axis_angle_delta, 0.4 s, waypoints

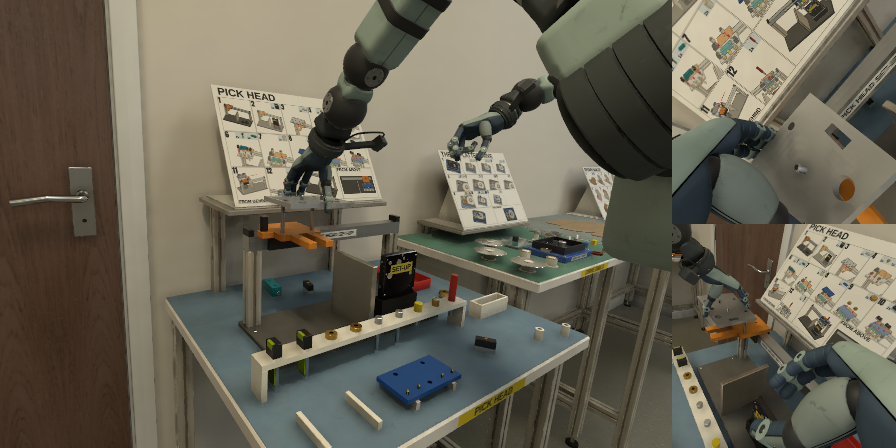R 481 -149 391, -28 50 -82, 87 50 0, 29, tips 12 18 105, 20 60 105, 5 61 105, -8 34 55. L 583 176 285, 4 0 -100, -100 -1 -4, 81, tips 13 16 100, 18 -95 102, 3 -92 104, -10 -93 100. Base. Camera -27 565 401, 79 -58 -21, -58 -81 5

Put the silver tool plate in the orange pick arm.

right position: 0.1 0.0 0.1; gripper: 3.0; thumb: 0.0 0.0 -0.1; middle: 0.0 0.0 0.0; ring: 0.0 0.0 0.0
left position: 0.1 -0.1 -0.2; rotation: -0.89 0.06 -0.44 1.2; thumb: -0.2 -1.7 0.4; index: -0.1 1.5 0.5; middle: 0.0 0.7 0.1; ring: 0.0 0.4 0.1
base: 0.1 0.1 0.0
